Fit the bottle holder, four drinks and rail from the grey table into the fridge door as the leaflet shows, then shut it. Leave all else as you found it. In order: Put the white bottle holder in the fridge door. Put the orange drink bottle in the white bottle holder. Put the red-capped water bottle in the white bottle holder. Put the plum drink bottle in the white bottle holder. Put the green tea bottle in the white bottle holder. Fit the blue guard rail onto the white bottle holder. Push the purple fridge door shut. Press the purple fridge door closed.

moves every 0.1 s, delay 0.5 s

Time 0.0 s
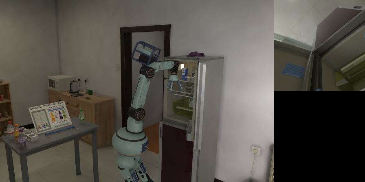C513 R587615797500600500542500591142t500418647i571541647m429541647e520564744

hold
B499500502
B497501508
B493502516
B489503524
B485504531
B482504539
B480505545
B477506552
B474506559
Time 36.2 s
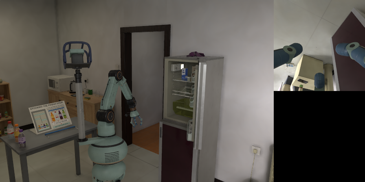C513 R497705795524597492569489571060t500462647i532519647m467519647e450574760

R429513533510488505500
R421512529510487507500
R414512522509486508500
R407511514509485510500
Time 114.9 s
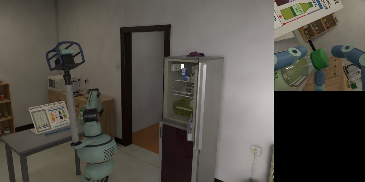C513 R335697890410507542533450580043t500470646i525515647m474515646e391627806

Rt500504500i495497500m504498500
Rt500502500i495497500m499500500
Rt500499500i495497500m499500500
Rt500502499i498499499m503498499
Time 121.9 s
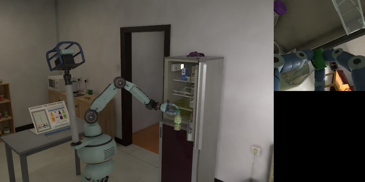C513 R586646722590511458469449420020t500481645i513507646m482511646e461587737

R520502501501500495500
R528502500500500495500t501520490i476487484m526485483
R531502499500499495500
R530501497
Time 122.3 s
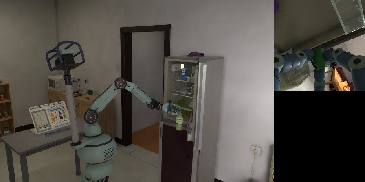C513 R589645719589511456467449420020t500481645i513507646m482511646e462588737

R527501496500500498500
R526500495
R526501494
R521503494500499501500
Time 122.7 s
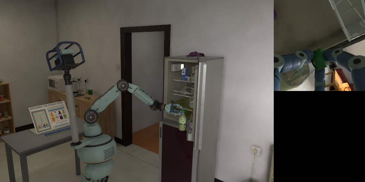C513 R596646720589507456464451420020t500481645i513507646m483511646e468594737

R514505496501499502500
R506503499
hold
hold
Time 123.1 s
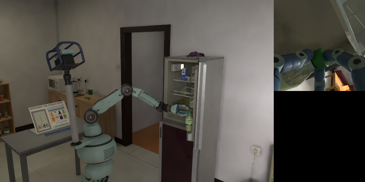C513 R609646718589504456463453420020t500481646i513507646m482511646e476604735

hold
R500499500
R501501499
R502503499499500501500
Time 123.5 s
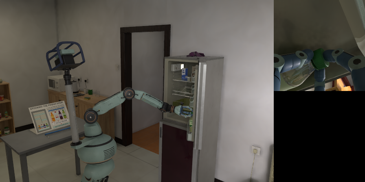C513 R616649716590507456464453420020t500481646i513507646m482511646e480610734

R503504499
R502504499500500501500
R501505499
R501504500500500501500
R501504500
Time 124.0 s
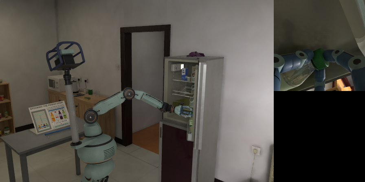C513 R616649716590506456464453419020t500481646i513507646m482511646e480610734

R501504500501500501500
R501504499
R501504499500500501500
R501505500
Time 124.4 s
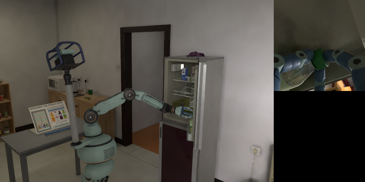C513 R617651716590508456465452420020t500481646i513507646m482511646e481612734

R500506500
R500506500
R500505500
R500504500t501520489
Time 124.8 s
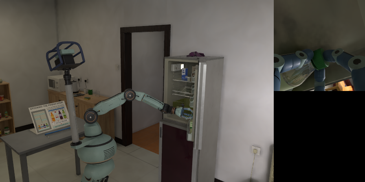C513 R618653716589510456466452419020t500481646i513507646m482511646e482613733

R499504500t501520489
R499505500t501520490
R500505500t501520490
R500505500t501520490
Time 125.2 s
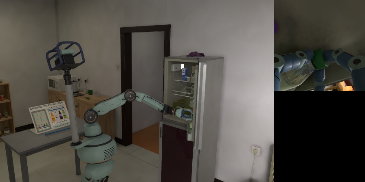C513 R618656716589510456466451419020t500481646i513507646m482511646e483614733

R499505500t501520490
R499505500t501520489
R500505500t501520489
R500505500t501520489
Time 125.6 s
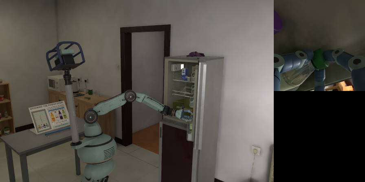C513 R618658716589510456466451419020t500481646i513507646m482511646e483615734

R500505500t501520490m526485483
Rt501520490
R500499500t501520490
Rt501520489i476487483
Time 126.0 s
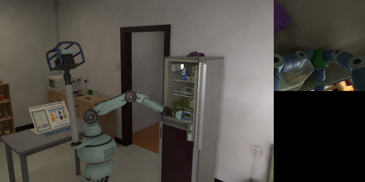C513 R618661716589510456466451419020t500481646i513507646m482511646e484617734

Rt501520489
Rt501520489
Rt501520489
Rt501520490
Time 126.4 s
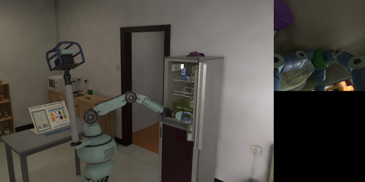C513 R618662716589510456466451419020t500481645i513507646m482511646e484618734

Rt501513494i485492491m517490491
Rt500502499i497498499m503498499
Rt500498500i501501500m499501500
Rt500496500i503502500m497502500
Rt500492500i510506500m494504500
Rt500491500i513507499m493504499
Rt500491500i509505500m496502500
Rt500498500
R497500501t500501501
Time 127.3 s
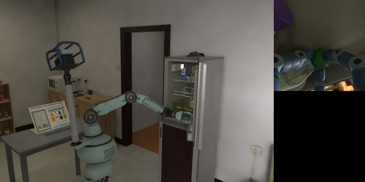C513 R618662716589510456466451419023t500479646i514508647m481512647e484618734

R492499504
R485497508m500499500
R478495512t500501500
R473492514
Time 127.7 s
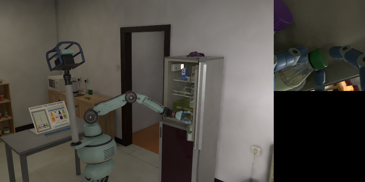C513 R618662716589510456466451419042t500470646i524514646m475515646e484617734

R469491515
R469490516
R472489514
R478491511
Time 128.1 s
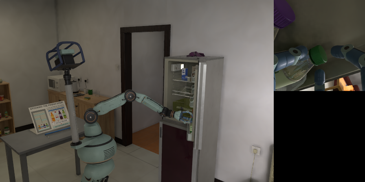C513 R614661717589510457466451419042t500471647i525514646m475515646e482614735

R484494508
R489496505
hold
hold
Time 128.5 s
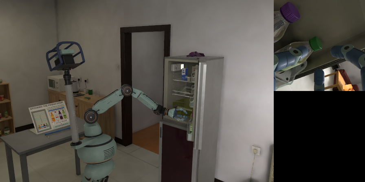C513 R603658723590510457467451419042t500471647i525514646m475514646e474602739

hold
R500500500
R499500501t500496500i503502500m497502500
R495503505500499502500t500491500i507505500m493504500
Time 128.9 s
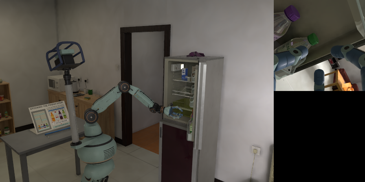C513 R593654727590510457466451419042t500471647i525514646m475514646e469596741

R491506511499497504500i507504500m493504500
R484510518498495506500
R479514524498493508500
R472518530498491510500
R466520534497490512500
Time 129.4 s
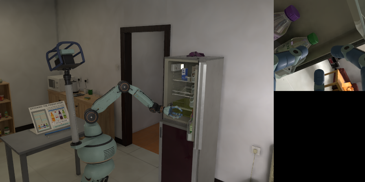C513 R593654728589510456466451419043t500471647i525515646m474514646e468596742

R464520535497489512500
R464519533497489511500
R467517528497491510500
R473514523498492509500
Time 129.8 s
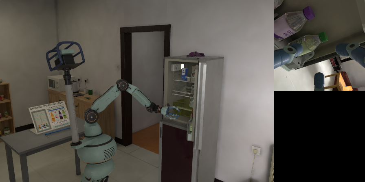C513 R587659735591517463476447419059t500462647i532518647m468518646e464592744

R480511517499494507500
R485507512499495505500
R492504507
hold
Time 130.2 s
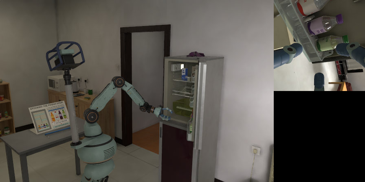C513 R571668750592530476499441420059t500462647i532519647m468518646e455586748

hold
hold
R500500500
R498501505500499501500
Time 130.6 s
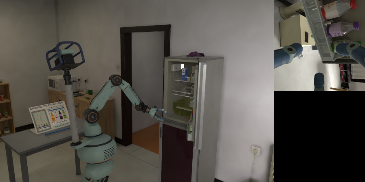C513 R561673758591539484513439422059t500462647i532519647m468518646e450583750

R492504520501495503500
R483509541501489505500
R469515563501483508500
R453521580501478512500
R433526592500473516500
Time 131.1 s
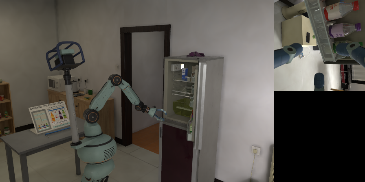C513 R560673759590540485514439422059t500462647i532519647m468518646e450583750

R415528593498470518500
R395531588496468521500
R383531575493468522500
R373529559490467522500
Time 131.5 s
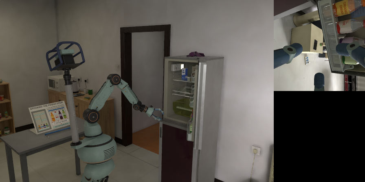C513 R553677776589546499530441425059t500462647i532519647m467518646e445582754

R373526538488469521500
R380521519486471519500
R393515506485474516500
R410510496486479512500
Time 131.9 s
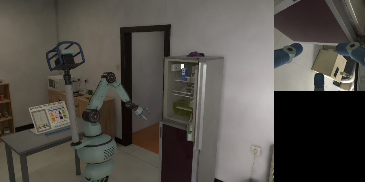C513 R522688811572564527566450444059t500462647i532518647m467518646e431579763

R430507490488483509500
R452504489491488507500
R473502493494493505500
R489501497
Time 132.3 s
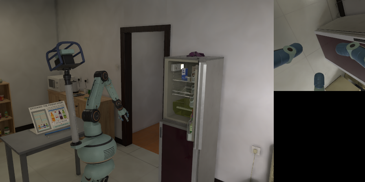C513 R461703832529588538595471494059t500462647i532518647m467518646e414577767

hold
hold
hold
R491500503499497501500
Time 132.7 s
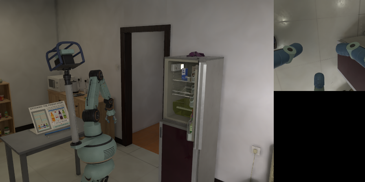C513 R430707827510596526596484522059t500462647i532518647m467518646e404575766

R479501506498495502500
R466501509497493503500
R457501510495490504500
R448501512494488504500
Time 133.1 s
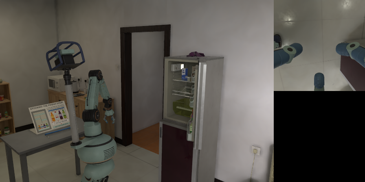C513 R427707827507597524596487525059t500462647i532518647m467518646e403575766

R441502513494487504500
R435501513494486504500
R434499512494486503500
R434498511495486503500
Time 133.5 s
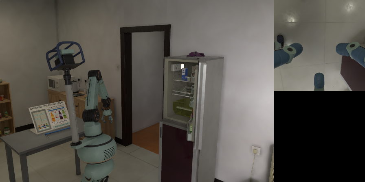C513 R421707828504597522595489530059t500462647i532518647m467518646e400575767

R433497511496486503500
R434497510497486502500
R433497509497487502500
R434497506498487501500
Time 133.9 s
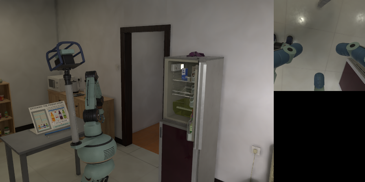C513 R393708833495599512587498550059t500462647i532518647m467518646e391578771

R432496505499486501500
R433497504499486501500
R433498503499486500500
R435500502500485499500
